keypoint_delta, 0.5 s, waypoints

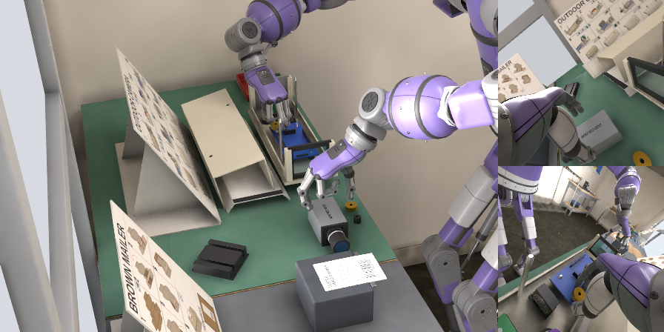R 6 922 1660, 0 100 0, 51 0 -86, 30, tips 14 24 124, 24 70 126, 6 69 126, -10 40 66. L 105 917 1324, 0 100 0, 97 0 23, 70, tips 15 -4 125, 24 -89 126, 7 -90 125, -10 -41 66. Base. Camera 959, -3 53 85, 100 6 0

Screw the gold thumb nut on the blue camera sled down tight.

R501500499495500480503500523t501502499i500489500m500489500r500500499 L500500500501500500501500500t500500500i500500500r500500500 B500500500
